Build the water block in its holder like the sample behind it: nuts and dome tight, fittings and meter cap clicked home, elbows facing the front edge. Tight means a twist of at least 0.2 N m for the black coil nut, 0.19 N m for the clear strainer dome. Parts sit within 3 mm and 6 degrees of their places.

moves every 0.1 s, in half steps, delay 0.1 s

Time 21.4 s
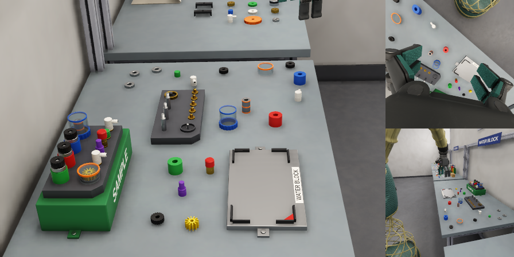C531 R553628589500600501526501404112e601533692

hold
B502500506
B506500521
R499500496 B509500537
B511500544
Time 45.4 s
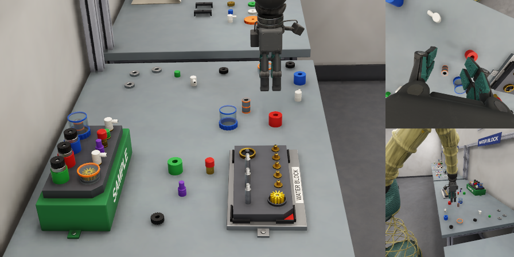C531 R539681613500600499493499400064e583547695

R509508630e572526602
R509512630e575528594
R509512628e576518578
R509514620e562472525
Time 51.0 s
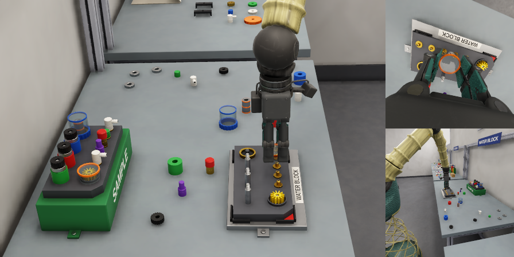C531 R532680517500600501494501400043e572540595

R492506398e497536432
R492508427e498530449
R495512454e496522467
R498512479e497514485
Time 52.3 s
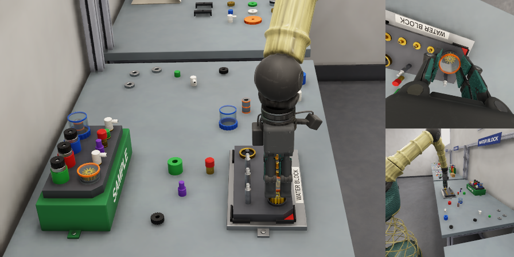C531 R531684500500600500494500400043e570548582

R500518500
R500524500
R500528500
R502528498
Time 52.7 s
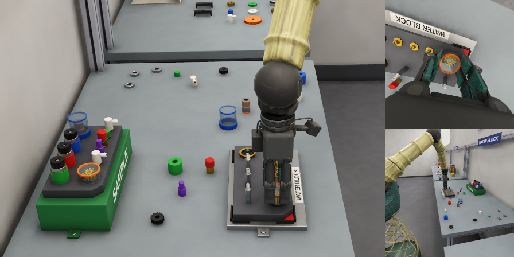C531 R530688500500600500494500400043e569550580

R502528498
R502530500
R500524500
hold
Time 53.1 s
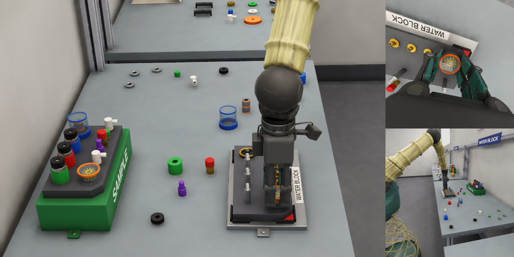C531 R531689500500600500494500400043e569551579

hold
R500514500
R500508500500500500510
R500506500500500500509
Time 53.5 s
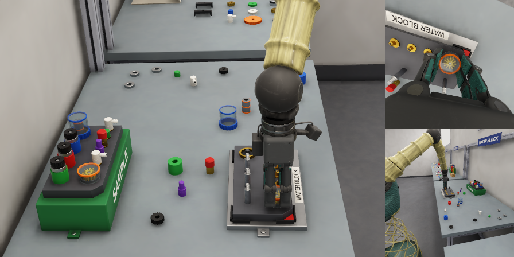C531 R531689500500600500494500400044e570551579

hold
hold
R502494500
R500478500e500490512
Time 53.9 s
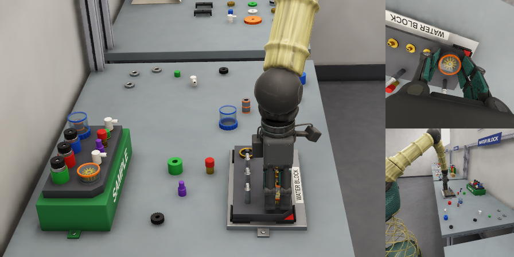C531 R531690500500600500494500400052e570551579

R500458500
R499446506
R496448518
R484460550
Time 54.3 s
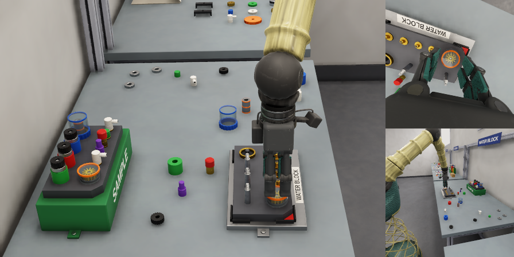C531 R530679502499600500494500400052e572545584

R470476588e489476575
R461486613e482480592
R459492622e483482595
R461496625e487486595
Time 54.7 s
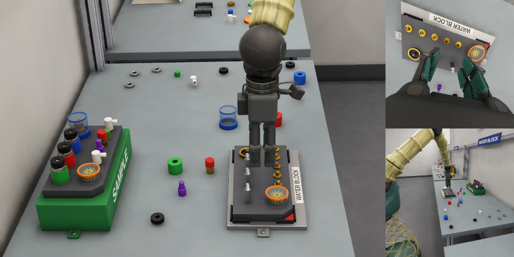C531 R522676524500600500494500400052e569540603

R461498623e490490594
R461500625e492494592
R459500626502502500492e494496593
R459504624
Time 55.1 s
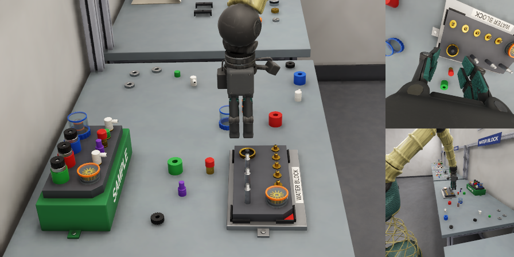C531 R513676551500600500493500400050e567539624

R459504624
R461504623e500508592
R459504622
R459506624
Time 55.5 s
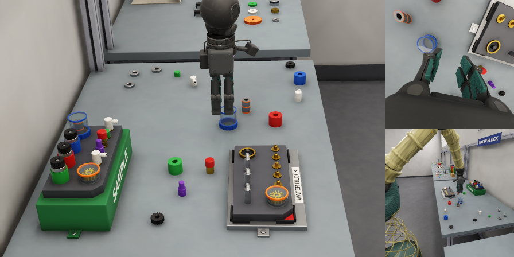C531 R504677579500600500493500400044e567540645

R459506624e505516589
R459506622
R459508624500500500500
R459510624e508526581
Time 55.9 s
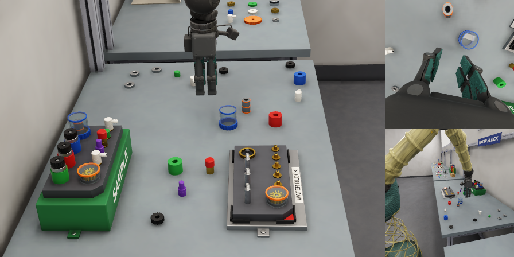C531 R495678606500600500493500400044e568544664

R459510622e509530579
R459510622502500500500e510532573
R459512622e511534569
R459512622e509536567
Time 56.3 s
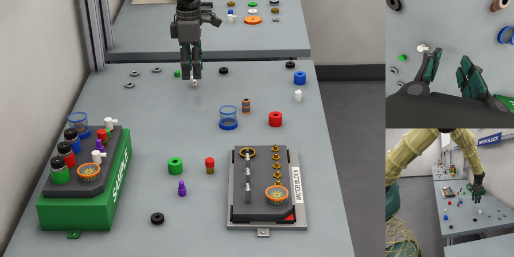C531 R486681634500600500493500400044e570552682

R462514621e508536561
R464516609e506536550
R469518596e504536542
R477518567e501528527
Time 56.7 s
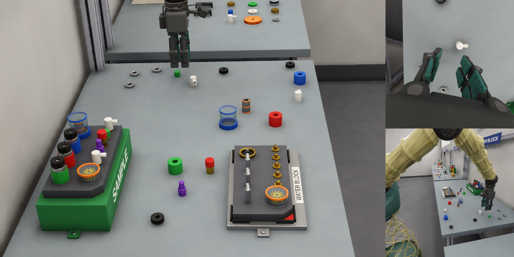C531 R478685658501600500493500400044e572561694

R486516538e497518514
R495512515
R500510502
R503506496
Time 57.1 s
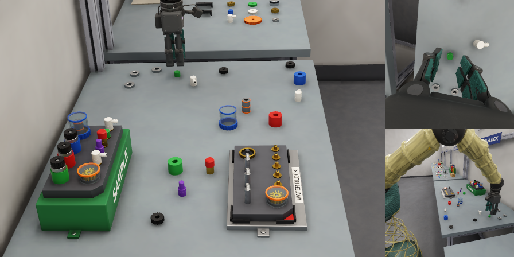C531 R476688664500600500493500400044e571564696

hold
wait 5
R500498498
hold
hold
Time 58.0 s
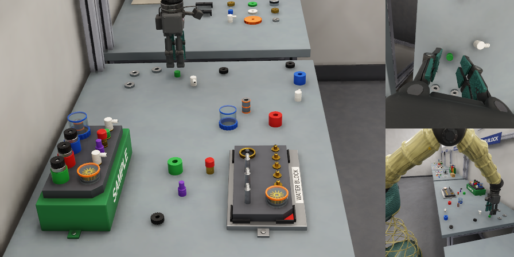C531 R476688664500600500493500400044e571564696

hold
R500508498500500500485
R500518498
R500528498
R500534498
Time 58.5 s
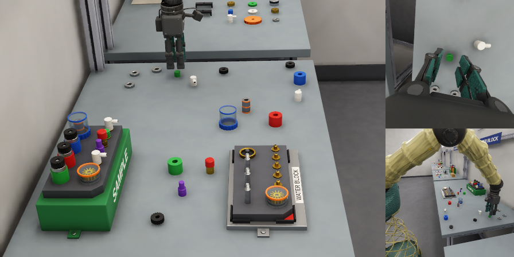C531 R476691663500600500493500400029e569565695

R502532498
R502522498
R502512500
R500506500500500500478
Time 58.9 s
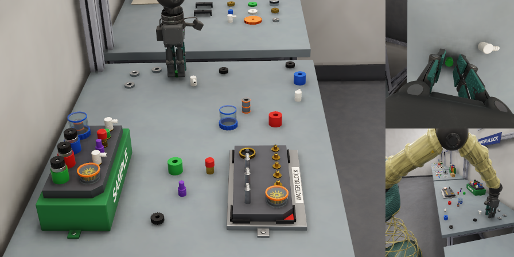C531 R476698663500600500493500400029e567568694

R500500498500498500500
hold
hold
hold
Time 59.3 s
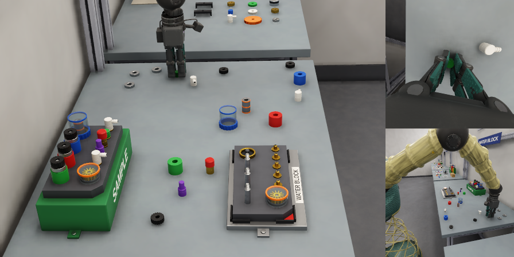C531 R476698663500600500494500400014e567568694

R506474489e511488504
R514450472e518468500
R529440438e518452481
R541444406e513444464
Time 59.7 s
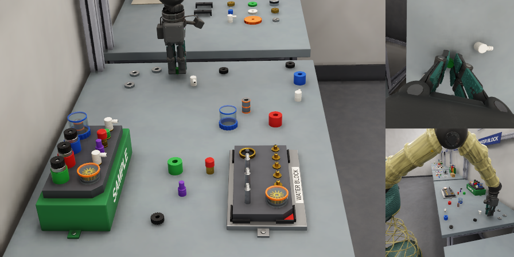C531 R478691660500600500494500400013e570562693

R550456390e509444455
R553466386e504450450
R553476386e501458445
R553482388e498462440
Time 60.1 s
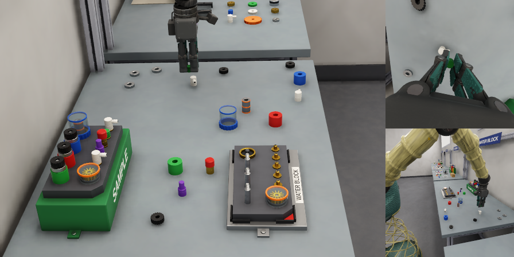C531 R489683636500600501494501400013e571550681

R552486390e498464438
R551488386e497466434
R554490384e494470429
R554490382e494472425
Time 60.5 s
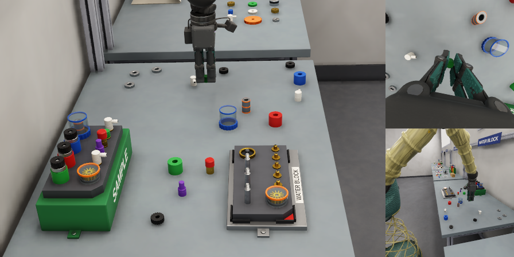C531 R500680611500600501494501400013e571542665

R553494386e497474422
R553496388e498478420
R553496386e498482418
R553498386e498484416
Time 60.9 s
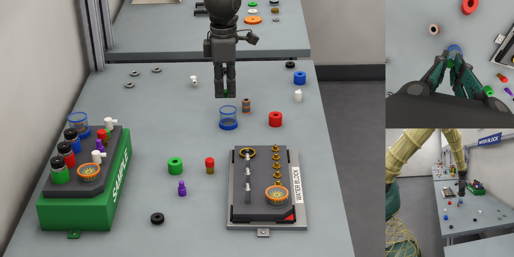C531 R513679583500600501494501400013e570536647

R553502386e499488412
R551504386e501492411
R551506386e501496411
R551506388498502500500e503500411
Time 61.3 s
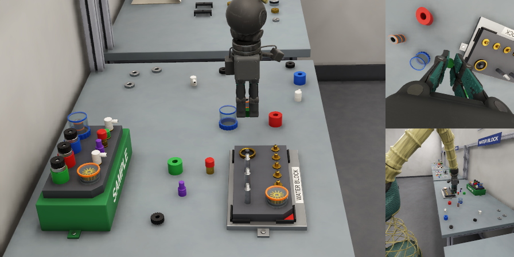C531 R524679561500600501494501400013e571534626

R547510399e504504417
R540514414e504508429
R526514440e500508449
R515516464e496510467
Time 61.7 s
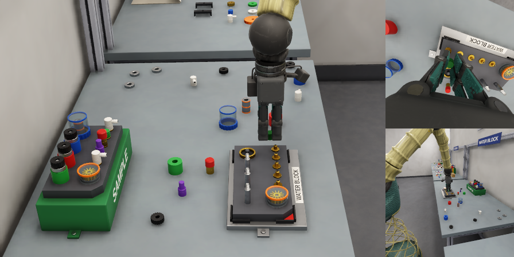C531 R533682541500600501493501400013e572535610

R507514485e495508485
R503510496e497506495
R500504500
R500502500
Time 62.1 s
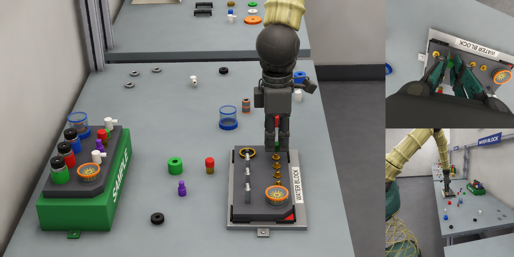C531 R535685538500600500493500400013e571537607

hold
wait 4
R500500502
hold
hold
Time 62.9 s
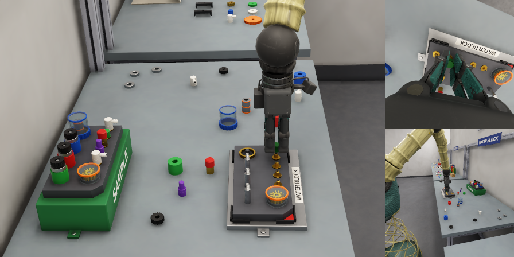C531 R535685538500600500493500400013e571537608

hold
R500504502
R499510504
R502516502
R502520500
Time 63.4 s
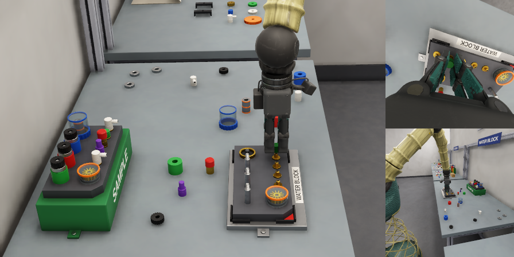C531 R534687538500600500493500400013e570538607

R500522500
R500524502
R500522502
R500518502
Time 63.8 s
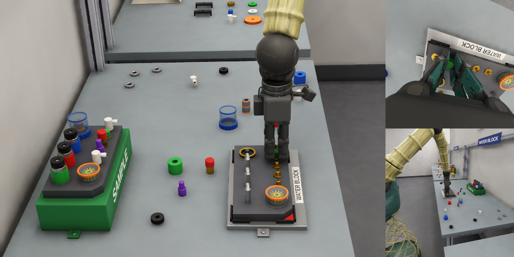C531 R534690538500600500493500400013e570539605

R500518502
hold
hold
R500512502
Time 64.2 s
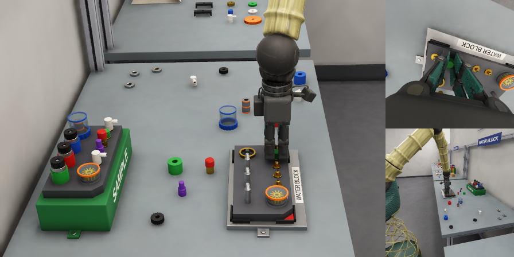C531 R535690538500600500493500400013e569539605

R500506502500500500510
R500504502500500500508
hold
R500500500
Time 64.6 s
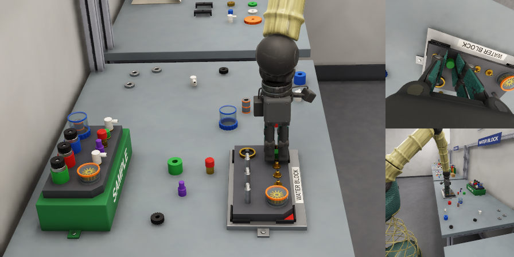C531 R534691538500600500493500400022e570539605

R500494500
R500476500e503490515
R502456502500498500500e511478529
R508438520500490500500e519468549
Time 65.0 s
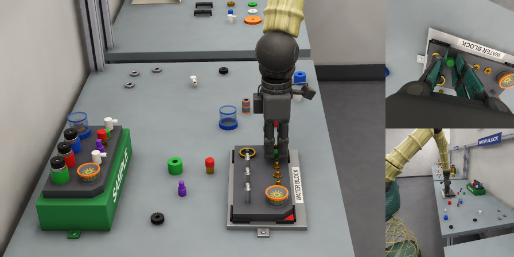C531 R534686539500600500494500400022e571537608

R516432542500480500500e524464572
R524444574500464500500e521468602
R533464602500448500500e514478623
R536484617500442498500e511490631
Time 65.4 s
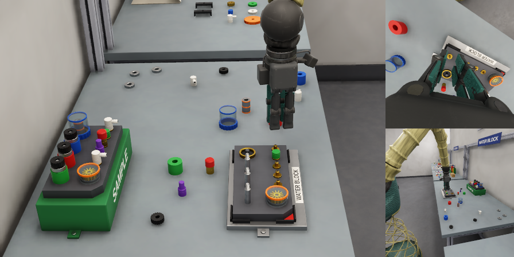C531 R539674554499600500520500402022e575529629

R537498620500442498523e511500629
R540508616502440500500e513508627
R540512616502440500500
R540518618500442500500
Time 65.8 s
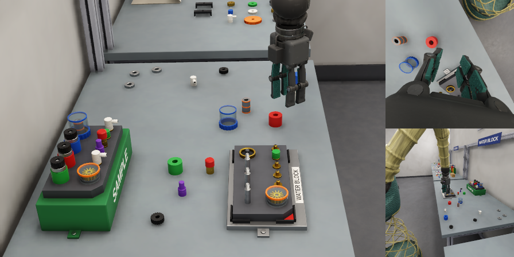C531 R547675580499600500560500420044e579531657

R538522618500442500500e524528627
R538528616502442498500e526536625
R537532611502444498500e530540616
R533534598502450500500e530536598
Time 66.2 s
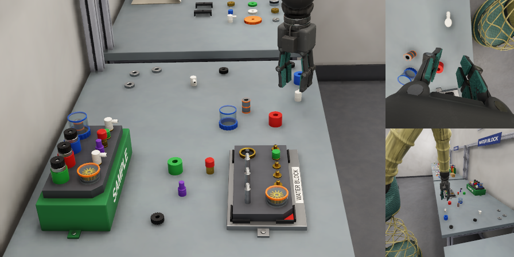C531 R555680605500600499588500453044e585538685

R527532581502460500500e524530574
R518530555502472500500e511522545
R510526531502484500500e500516518
R506520513e494508501
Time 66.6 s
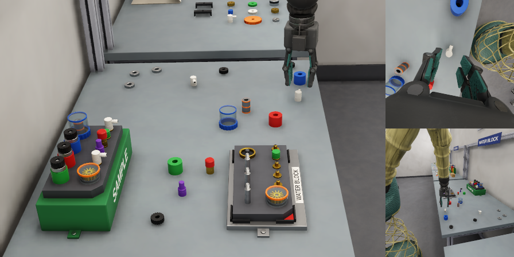C531 R559687618500600499596500474045e588544697

R504512503502498500500e491504494
R500506500e493502493
R500504500
hold
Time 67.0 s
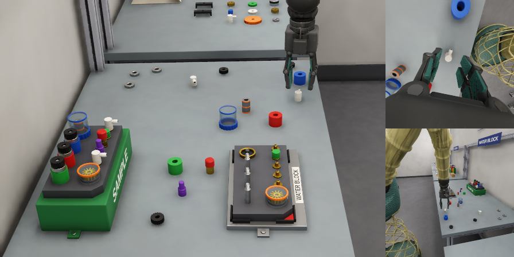C531 R559689618500600500597500475044e587544697

hold
hold
R498506502500508500485
R493516503500514498500
R495526503500512498500
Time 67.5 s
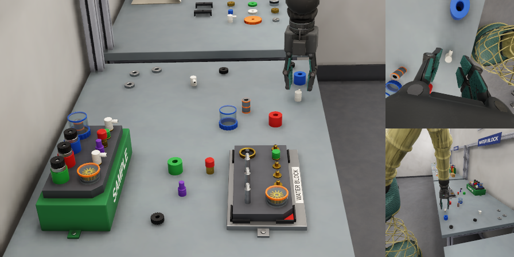C531 R559691619500600500595500470029e586545695

R498530502
R500526500e480512488
R500520498e483512493
R502514500e491508496
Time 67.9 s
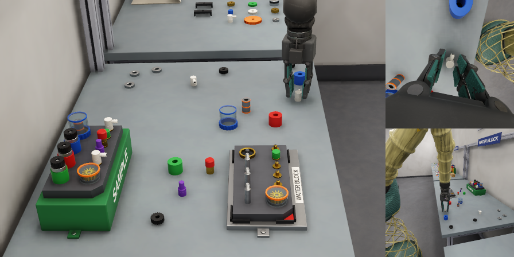C531 R558696619500600500595500467030e581547693

R500506500500500502478e496502497
Re500500500
R502498498500498500500
hold
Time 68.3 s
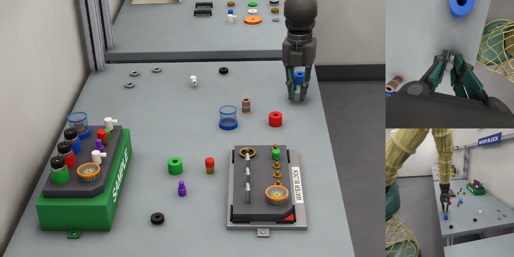C531 R558697619500600500595500468015e581547693

R500500500
hold
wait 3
R497484485500504500500
R492468468500510500500
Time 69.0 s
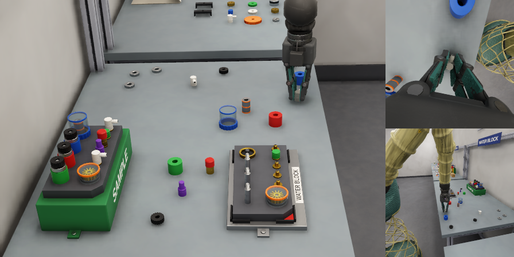C531 R558697619500600500595500468015e581547692

R484462436502522500500e487476451
R478464406502534500500
R471470388500540498500
R470474382498542500500e464480395
